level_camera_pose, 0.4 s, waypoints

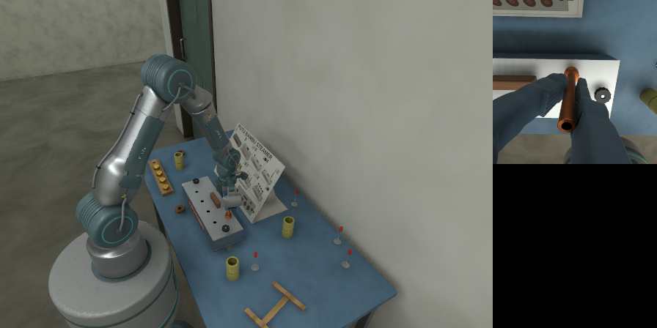R -62 865 880, 0 100 0, 21 0 -98, 12. Base. Camera 1009, 1 60 80, 100 -1 0
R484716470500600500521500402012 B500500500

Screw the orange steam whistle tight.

R483716470500600500450500413000
